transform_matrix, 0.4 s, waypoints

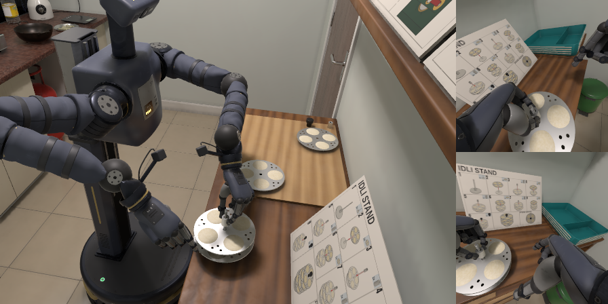R 377 -432 957, 25 34 -91, 82 -58 1, 64, tips 19 -9 124, 15 98 126, 6 44 74, -10 40 66, -21 38 55. L 464 -310 916, -21 -27 -94, -80 60 0, 6, tips 15 -31 124, 16 -60 125, 7 -45 63, -10 -43 56, -22 -42 51. Base. Camera 573 -967 1617, -14 80 -58, 98 21 5
right matrix: 0.521 0.816 0.251 0.377 0.741 -0.578 0.340 -0.432 0.423 0.009 -0.906 0.957; gripper: 0.064; thumb: 0.019 -0.009 0.124; index: 0.015 0.098 0.126; middle: 0.006 0.044 0.074; ring: -0.010 0.040 0.066; little: -0.021 0.038 0.055
left matrix: -0.562 -0.800 -0.207 0.464 -0.752 0.600 -0.274 -0.310 0.344 0.002 -0.939 0.916; gripper: 0.006; thumb: 0.015 -0.031 0.124; index: 0.016 -0.060 0.125; middle: 0.007 -0.045 0.063; ring: -0.010 -0.043 0.056; little: -0.022 -0.042 0.051
base: 0.000 0.000 0.000

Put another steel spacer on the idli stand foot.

right matrix: 0.521 0.816 0.252 0.377 0.741 -0.578 0.341 -0.432 0.423 0.009 -0.906 0.957; gripper: 0.065; thumb: 0.019 -0.008 0.124
left matrix: -0.562 -0.801 -0.207 0.463 -0.752 0.599 -0.275 -0.309 0.344 0.001 -0.939 0.891; gripper: 0.000; thumb: 0.017 -0.046 0.119; index: 0.018 -0.045 0.119; middle: 0.007 -0.044 0.063; ring: -0.010 -0.042 0.056; little: -0.021 -0.041 0.052
